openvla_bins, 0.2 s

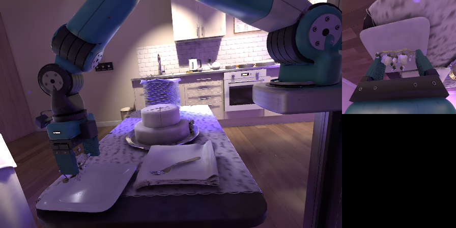R -215 109 432, 9 96 25, 17 -26 95, 73. Camera 266, -9 -96 -25

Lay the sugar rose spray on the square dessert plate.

129 137 130 128 128 128 196
